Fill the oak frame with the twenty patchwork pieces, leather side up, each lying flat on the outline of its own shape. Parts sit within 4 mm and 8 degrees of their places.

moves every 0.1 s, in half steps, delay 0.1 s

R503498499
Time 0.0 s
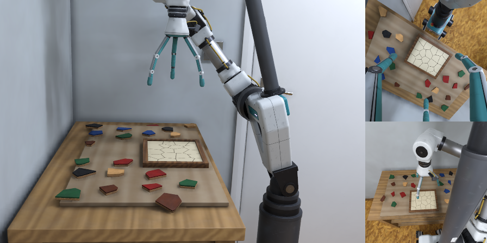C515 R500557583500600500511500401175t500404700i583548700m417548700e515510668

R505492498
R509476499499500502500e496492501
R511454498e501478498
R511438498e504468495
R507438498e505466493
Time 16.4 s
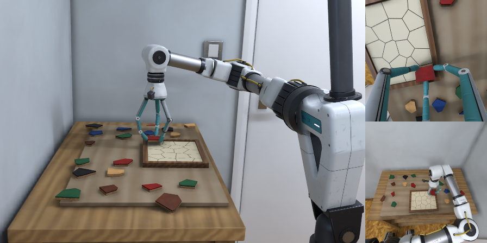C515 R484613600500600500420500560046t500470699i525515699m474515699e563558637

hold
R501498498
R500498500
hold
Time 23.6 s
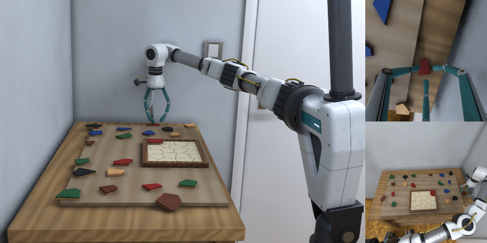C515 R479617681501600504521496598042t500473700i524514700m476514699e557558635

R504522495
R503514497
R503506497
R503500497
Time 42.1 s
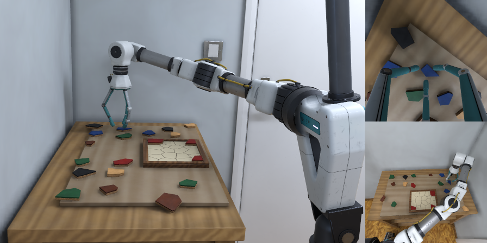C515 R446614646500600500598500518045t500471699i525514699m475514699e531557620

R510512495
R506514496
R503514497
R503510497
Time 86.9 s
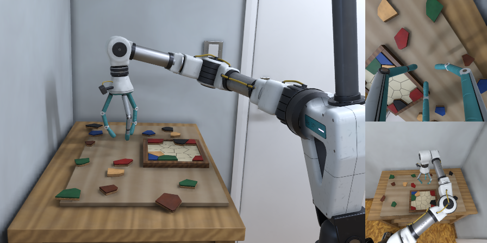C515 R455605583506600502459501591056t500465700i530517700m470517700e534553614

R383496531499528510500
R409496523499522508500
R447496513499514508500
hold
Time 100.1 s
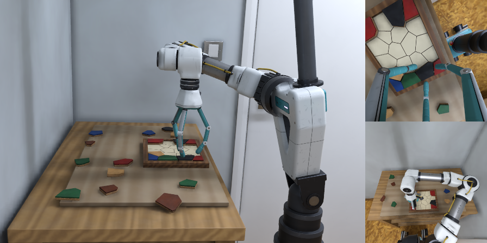C515 R512610561501600500564499423057t500465700i530517700m470517700e506542648

R477492619486478485500
R476496636484474484500
R474500635484472484500
R479502614488476487500e600536584
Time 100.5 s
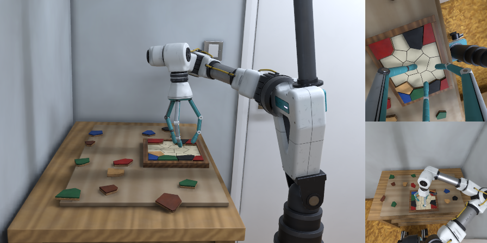C515 R509608582511599491573486434057t500465700i530517700m470517700e521551669

R485508586491482490500
R492514548
R498518518
R499518502502498501500
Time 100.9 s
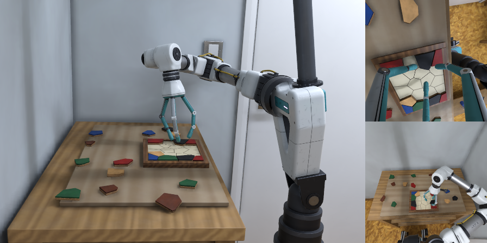C515 R506610596518597487579478442057t500465700i530517700m470517700e536557681

R501514496
R505506498
R509502499
R509498499
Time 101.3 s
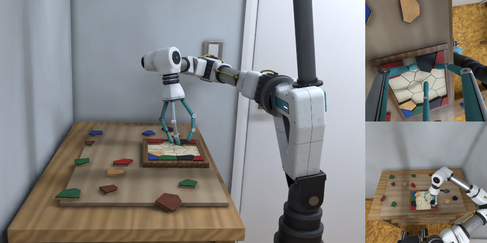C515 R506613596518598487579478443057t500465700i530517700m470517700e536558681

R509498499
hold
R503496499
hold
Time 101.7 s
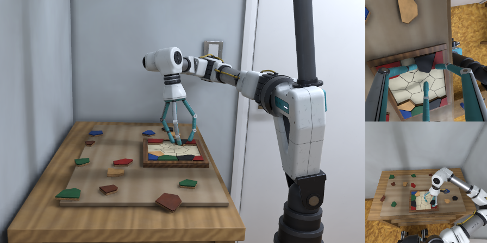C515 R507613597518598487579478443057t500465700i530517700m470517700e537558682

R499492497
R499484497
R499476497
R499480497
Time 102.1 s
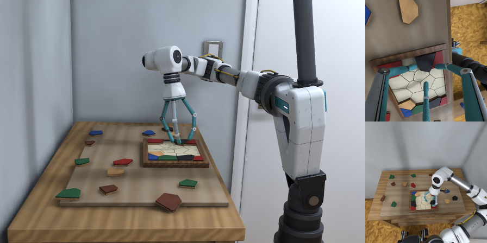C515 R507611597518598487579478443057t500465700i530517700m470517700e536558682

hold
hold
hold
R503478499t500502500i498499500m502499500
R505462493t500506499i494496499m506497499
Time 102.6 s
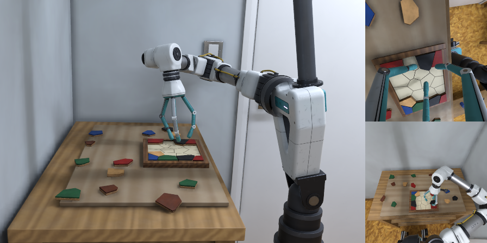C515 R506610597518598487579478443057t500465700i530517700m470517700e536557681

R505466472501504503500t500502500i498499500m501499500
R508484441505510504500
R513498403508516507500t500498500
R515500372512522508500e406462418
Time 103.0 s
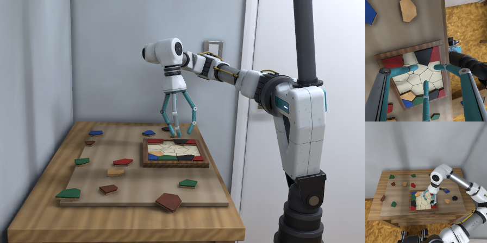C515 R507605593516598488578480441051t500468700i527516699m472516699e532555679

R519498354513524511500e395448393
R521496350512526513500
R521496350512526515500
R519498354510526514500
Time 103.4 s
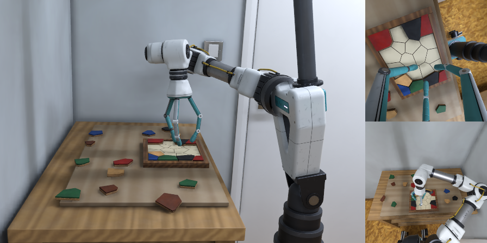C515 R509605569509599494570490429052t500467700i528516700m472516699e513546660

R516498376509522512500
R514498405506518508500
R510498446
hold
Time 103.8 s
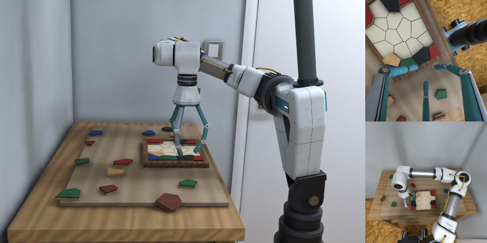C515 R511605546501600500559500419052t500467700i528516700m472516699e501537634

hold
hold
hold
hold
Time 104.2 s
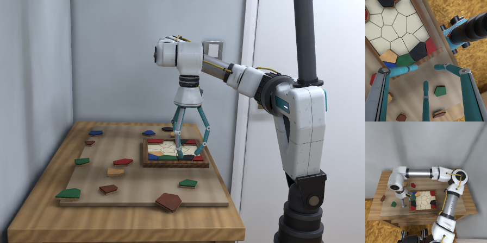C515 R512605544500600500558500418052t500467700i528516700m472516699e500537632

B500509500
B500524500
B500540499
B500550499
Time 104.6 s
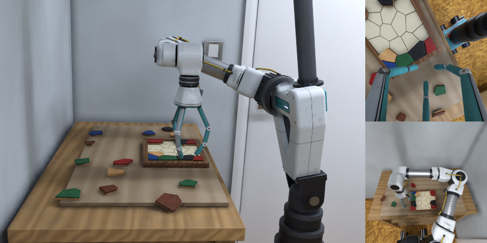C515 R512605542500600499558499418052t500467700i528516700m472516699e500537627

B500552500
B500544500
B500530500
B500513500
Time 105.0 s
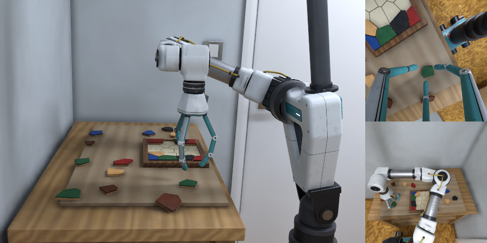C515 R515605517500600501558501418052t500467700i528516700m472516699e502536604

hold
hold
hold
hold
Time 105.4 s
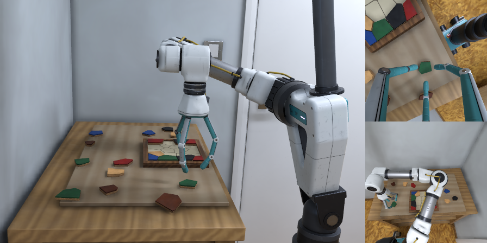C515 R515605516500600500558500418052t500467700i528516700m472516699e503537605

hold
hold
hold
hold
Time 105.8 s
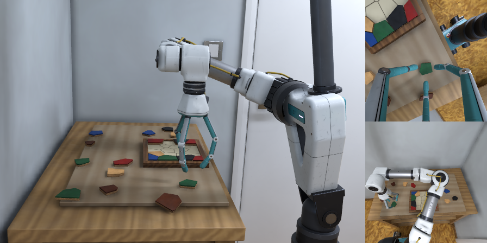C515 R515605516500600500558500418052t500467700i528516700m472516699e503537603

hold
hold
R501530498
R499556496
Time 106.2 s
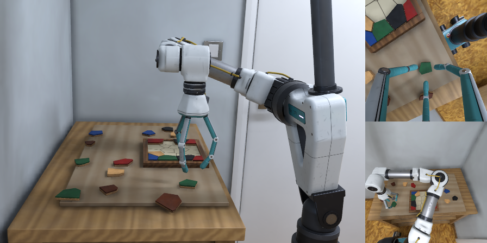C515 R515605515500600500558500418052t500467700i528516700m472516699e503537603

R499554496
hold
hold
hold
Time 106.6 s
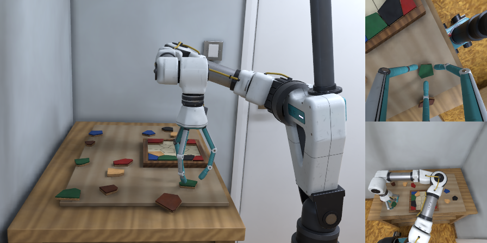C515 R514613515501600500558500418052t500467700i528516700m472516699e502541603

hold
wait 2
R501498496
R502498494
hold
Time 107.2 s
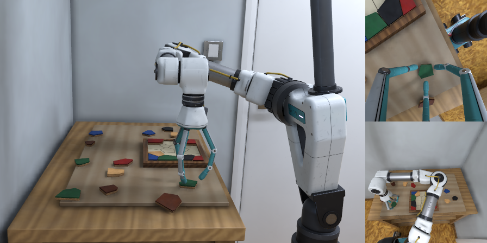C515 R514613515500600500558500418052t500467700i528516700m472516699e502541603

hold
hold
R503510499
R503520499499502502500
R503524499
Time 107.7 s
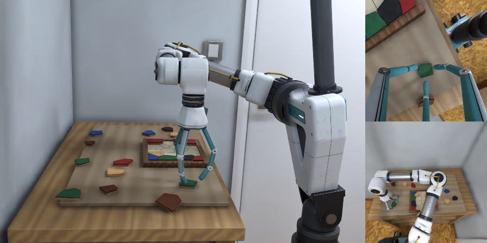C515 R514614515500600500558500418052t500467700i528516700m472516699e501541602

R503516499
hold
hold
hold
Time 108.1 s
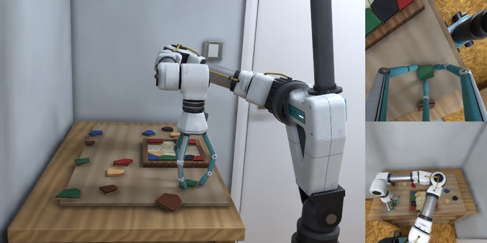C515 R514617515500600500557500418052t500467700i528516700m472516699e501543602

Rt500503500i497499500m503499500
R503500499t500505500i496497500m504498500
Rt500505500i496497500m504498500
Rt500505500i496497500m504498500
Rt500505500i495498500m504498500
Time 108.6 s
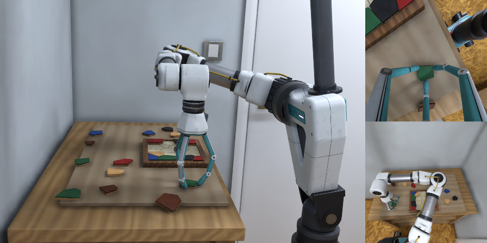C515 R514618515500600499557500418043t500472700i524514700m476514699e501543602

Rt500501500i499499500m501499500
Rt500504498i494496498m505496498
hold
R501494498t500506499i494496498m506497498
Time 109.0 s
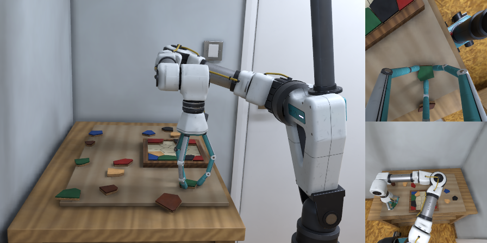C515 R514618515500600500557500418041t500473699i523513700m477513699e501543602

R503476497
R502456501502496501500
R497442522502484501500t500505499
R491440550500468500500
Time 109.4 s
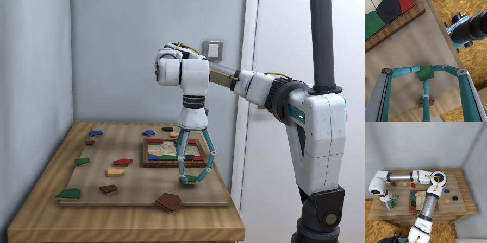C515 R514613515499600500558500419040t500473699i523513699m477514699e501541602

R484452588500446500500
R479470615500428500500
R475486631500418500500e570540633
R474494635500414500500e582542630
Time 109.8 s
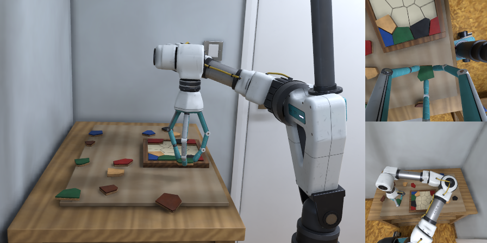C515 R511606531500600499582500443040t500473699i523513699m477514699e508542617

R476496636502412501500e590544625
R476498636502412501500e596544612
R474498635502412501500e600544601
R474498635502412501500e604536589
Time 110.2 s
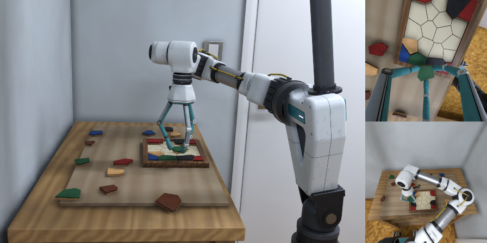C515 R506605556500600499600500494040t500473699i523513699m477514699e523550639

R474498635502412501500
R474498635502412501500
R476498636502412501500
R475500631501416503500
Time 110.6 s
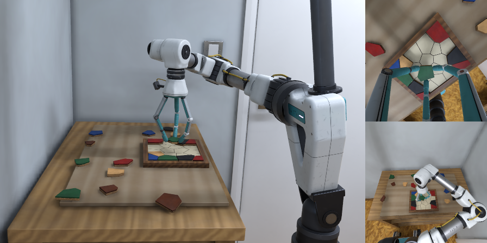C515 R501605581501600499589500546040t500473699i523513699m477514699e542556654

R481508610501428503500
R485518584502444501500
R492524546502466501500
R495526520502484501500
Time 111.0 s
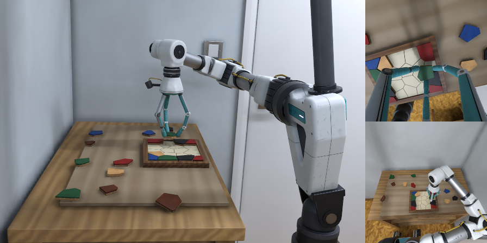C515 R497608600501600499563500578040t500473699i523513699m477514699e556560661

R501518503i495495498m505496499
hold
hold
hold
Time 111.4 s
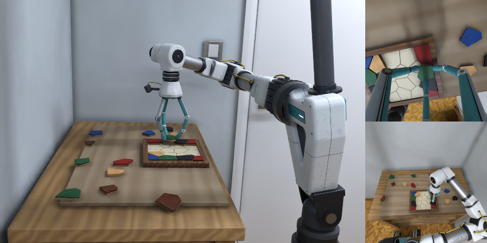C515 R497611602500600499559500581040t500473699i523513699m477513699e558561662

R501498498
R499500502500498500500
R501502503
R502504501
R503504499
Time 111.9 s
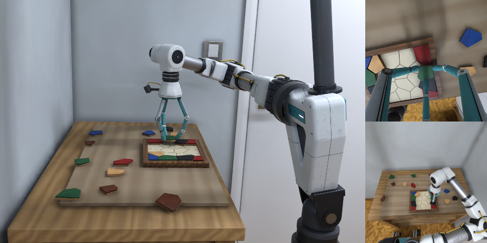C515 R497612602501600499559500581040t500473699i523513699m477513699e558561662

hold
R503500497
R503500497
hold
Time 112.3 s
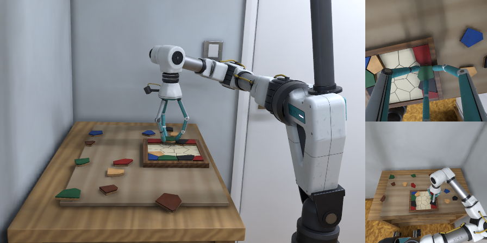C515 R497612602501600499559500581040t500473699i523513699m477513699e559561662

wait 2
Rt500503499i497498499m503498499
Rt500501500i500500501m501500500
Rt500499500i501500500m499501500
Rt500498500i501501500m498501500
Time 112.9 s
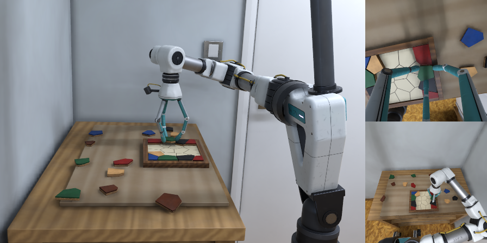C515 R497613602501600499559500581042t500473700i524514700m477514699e559561662

Rt500498500i502501499m497501500
Rt500497500i502501500m497501500
Rt500496500i504502500m495503500
Rm495503500
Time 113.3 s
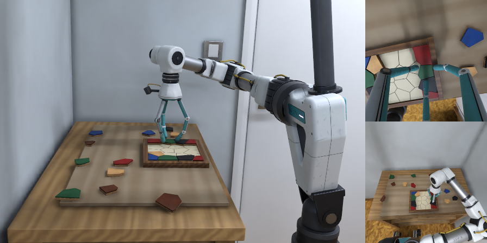C515 R497613602501600499559500581048t500469700i526515699m474515699e559561662

Rm495503501
hold
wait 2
R503490499m499500500
R502482494
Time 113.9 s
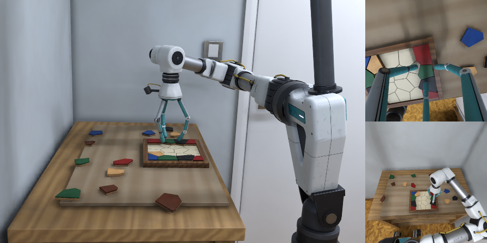C515 R497613602501600499559500581055t500467700i529516699m470518700e559561662

R496476475496500499500m501499500
R491474448492500497500m502499500
R483482416487500495500e443488476
R480490387484500492500e428490469
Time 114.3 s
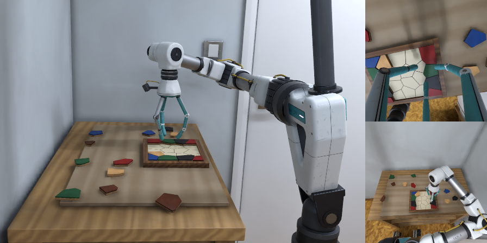C515 R496609597502600496559502581054t500467700i529516699m470517700e555560661

R477496373480500491500e422492462
R475498371480500491500e425496461
R479502391481500493500
R485506414485500495500
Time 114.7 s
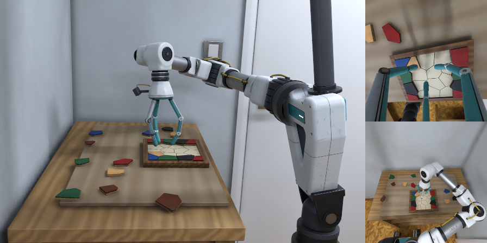C515 R491609574507599485559508580054t500467700i529516699m471517700e541558654

R494514451
R499518478
R502518494
R503514499
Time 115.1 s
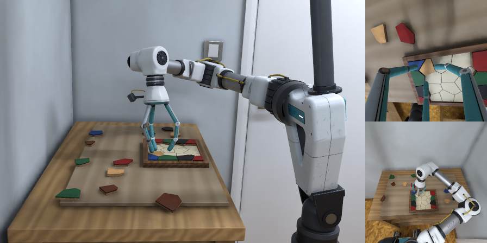C515 R490611566509598480559511580054t500467700i529516699m471517700e534559650

R503506497
R503502492
R503498491
hold
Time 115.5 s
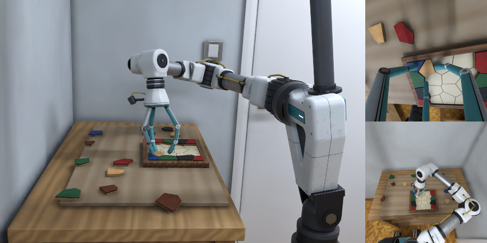C515 R490613565509598480559511580054t500467700i529516699m471517700e535560650

hold
hold
R503494499
R502492501
R501484503
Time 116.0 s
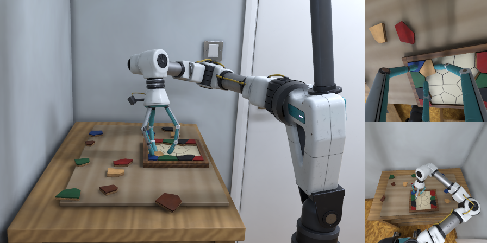C515 R490613565509598480559511580054t500467700i529516699m471517700e534560650

R501476503
R502480501
R503488499
hold
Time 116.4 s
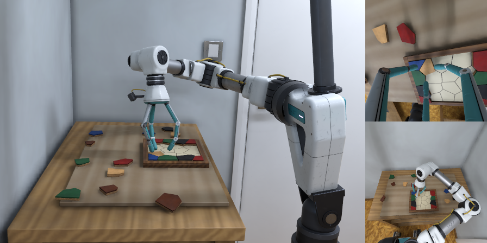C515 R490610565509598480559511580054t500467700i529516699m471517700e534559650

hold
R503478497t500501500i499500500m501500500
R499462496t500505499i494497499m507496499
R480466491502504501500t500501500i499500500m501499500
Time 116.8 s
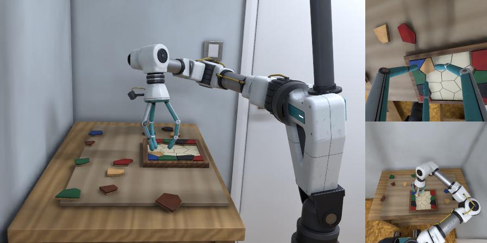C515 R490608565509598480559511580053t500468700i528516699m471517700e534559649

R455486484506508502500
R418498473510512501500e443486452
R392500464512514502500e428480434
R377498459514516503500
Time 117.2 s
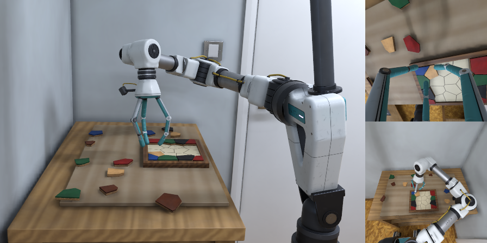C515 R480605563508598483563508577051t500468700i527516699m472516700e528557645

R373498458513518505500
R373498458514518507500
R373496458514518507500
R373496458514518507500
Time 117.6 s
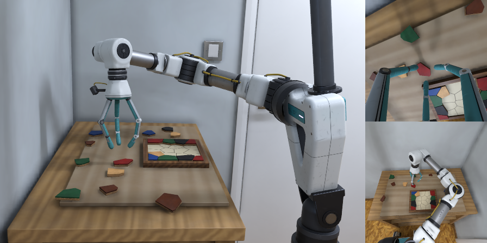C515 R456606556505599491571503571051t500468700i527516699m472516700e513553629

R376500461514518507500
R395518467512516508500
R420534474508512507500
R454540486
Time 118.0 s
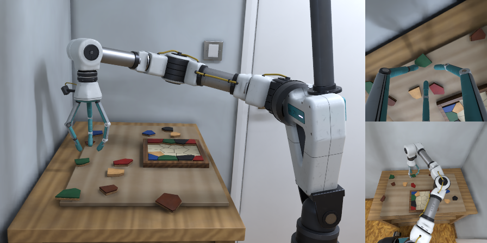C515 R435607550502600498578500563051t500468700i527516699m472516700e502550609

R481536493503502503500
R496520499
hold
R503500499
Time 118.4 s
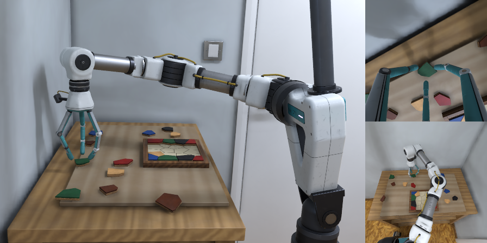C515 R430613549501600500579500562051t500468700i527516699m472516700e500552604

hold
hold
R504500499
R506506500
R506512502
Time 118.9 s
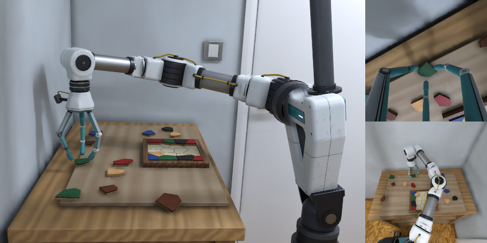C515 R430614549500600500579500562051t500468700i527516699m472516700e500552604

R504518499
R503516499
R503512497
R503504499
